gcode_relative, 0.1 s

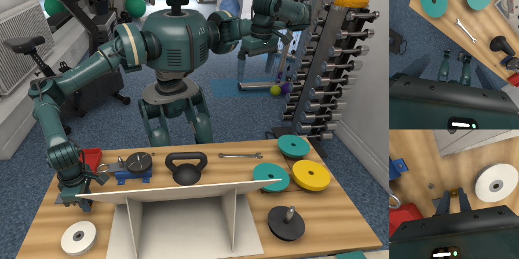R 425 -509 30, 1 0 -100, 92 -40 0, 21. L 404 103 311, 0 0 -100, 0 -100 0, 110. Base. Camera 935 -423 655, -68 38 -63, 49 87 0

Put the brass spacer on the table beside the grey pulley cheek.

T1 G91 G1 X0.1 Y-0.3 Z-4.9 A0.0 B0.0 C0.0 S0.4
